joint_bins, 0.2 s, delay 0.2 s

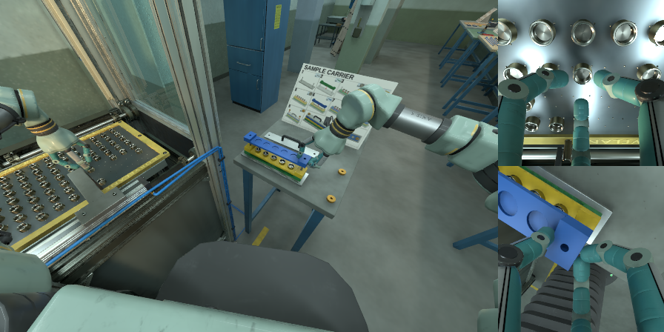R joints 90 40 -86 98 -114 92 -28, 542 -143 112, 10 26 -96, -51 -82 -27, 21, tips 0 -39 152, 7 4 140, -6 4 139. L joints 97 68 -106 43 -113 103 -56, 444 693 79, 0 -1 -100, 100 3 0, 32, tips 0 24 147, 20 -12 146, -21 -12 147. Torso joints 400. Base. Head 8 47. Camera 105 13 534, 67 9 -74, 14 -99 0

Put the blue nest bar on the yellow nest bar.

121 129 128 128 126 122 129 11 128 128 128 128 128 128 128 128 128 128 128 128 128 128 128 128 57 128 128 128 128 128 128 128 128 128 128 128 128 128 128 128
